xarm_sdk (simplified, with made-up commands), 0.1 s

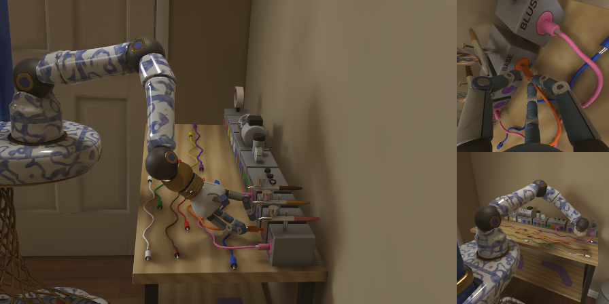R 602 -362 41, 77 4 -64, -64 -1 -77, 17, tips 0 -32 147, 8 3 148, -8 3 148. Base. Camera 405 -1501 660, 13 93 -35, 99 -11 6
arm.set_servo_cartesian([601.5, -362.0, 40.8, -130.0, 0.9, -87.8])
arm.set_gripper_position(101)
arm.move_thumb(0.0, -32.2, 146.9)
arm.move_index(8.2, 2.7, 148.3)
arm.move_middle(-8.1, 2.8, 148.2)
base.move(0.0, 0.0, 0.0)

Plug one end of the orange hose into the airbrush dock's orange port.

arm.set_servo_cartesian([604.5, -361.7, 39.8, -130.0, 0.8, -87.8])
arm.set_gripper_position(14)
arm.move_thumb(0.0, -32.8, 147.4)
arm.move_index(-5.3, 1.0, 142.1)
arm.move_middle(5.2, 0.2, 142.0)
